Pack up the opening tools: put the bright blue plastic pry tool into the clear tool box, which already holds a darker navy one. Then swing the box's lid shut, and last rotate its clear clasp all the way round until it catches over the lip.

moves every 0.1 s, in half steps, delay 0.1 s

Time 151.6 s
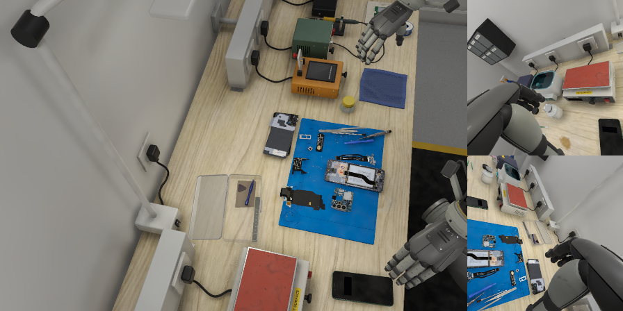C559 R575687429500600500414500449081t513490603i518589604m503590605r489590602l476588586e653595458 L565687305500600500586500551081t513510603i518411604m503411605r489410602l476412586e645680279

hold
Rm500499500
Ri498500500m500484499r500491501l500498501
Ri496500500m500463488r500464495l502480506
Ri496500500m501452468r502446473l505455497
Ri497500500m502463463r502456456l506448474
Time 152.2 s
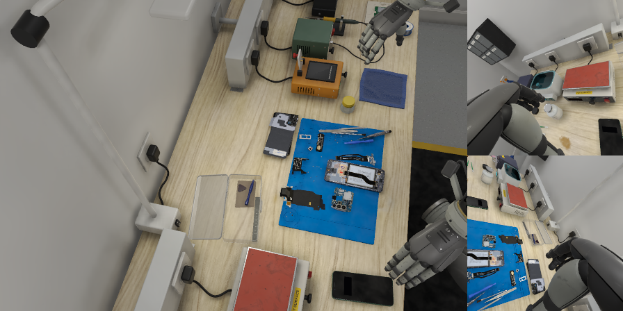C559 R575687429500600500414500449074t513490603i515589604m503563600r489567602l477576590e653595458 L565687305500600500586500551081t513510603i518411604m503411605r489410602l476412586e645680279

Rm502483472r502478462l504466460
hold
Rm500499494l500499487
Rm500500496r500501495l500501495
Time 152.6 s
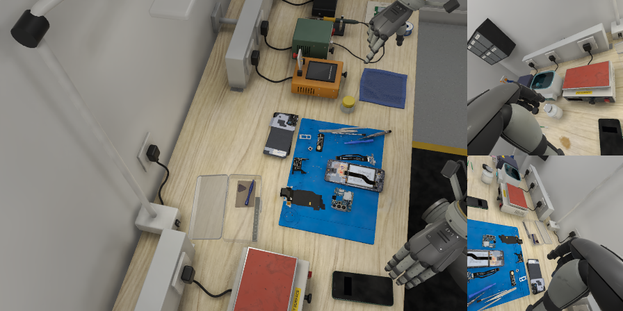C559 R575687429500600500414500449060t513489603i513589604m505537566r491533560l482533553e653595458 L565687305500600500586500551081t513510603i518411604m503411605r489410602l476412586e645680279

R499502498500496500500t500503501i500497501r500501496
R498506496500488500500t500507501i500493501
R497510493500480500500t500509499i500490498
R495514489500472500500t500511494i500490493
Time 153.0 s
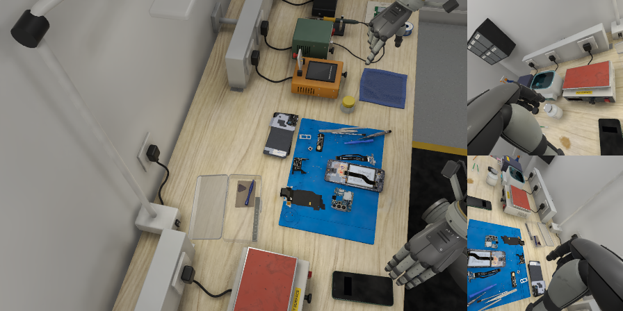C559 R574688428500600500418500442050t513496604i513581605m505537563r491534555l482533550e652599461 L565687305500600500586500551081t513510603i518411604m503411605r489410602l476412586e645680279

R495516487500466500500t500511489i500490489
R494516485500464500500t500511488i500491489
R494516485500462500500t500510491i500491493
R494518485500462500500t501510496i501490497
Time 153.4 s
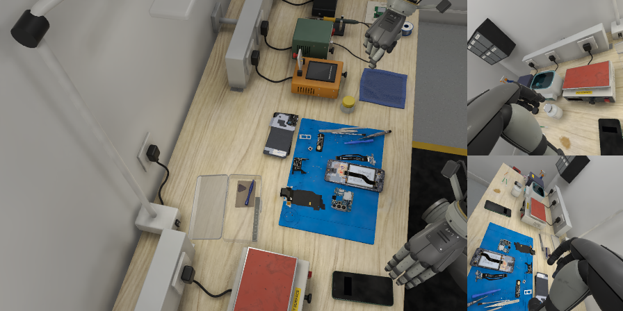C559 R573692425500600500437500423030t513510592i513568592m505537563r491534555l482533550e650610467 L565687305500600500586500551081t513510603i518411604m503411605r489410602l476412586e645680279

R494518485500464500500t501510498i501490499
R494518485500464500500t501510500i500495500
R496518484500462500500i501495500e473544509
R494516485500462500500t500500499i500497499e471544508
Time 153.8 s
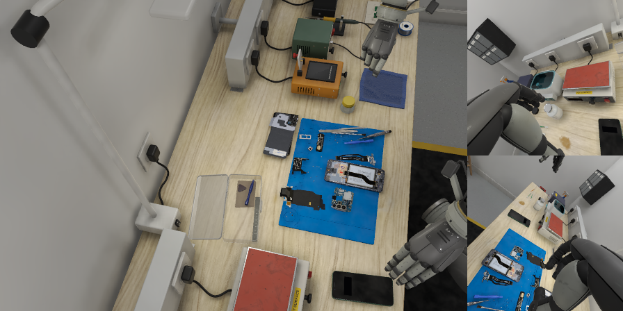C559 R572696422500600500461500408014t514521591i514560592m505537563r491534555l482533550e644619469 L565687305500600500586500551081t513510603i518411604m503411605r489410602l476412586e645680279

R494516485500462500500t500503498i502490496m500500498r500500498l501500499
R494518485500464500500t500496500i500498500m500500499r501500500l501500500
R494518485500464500500t500500501m500500501r500500501
R494516485500466500500t500501500i500500501m500500501r500500501
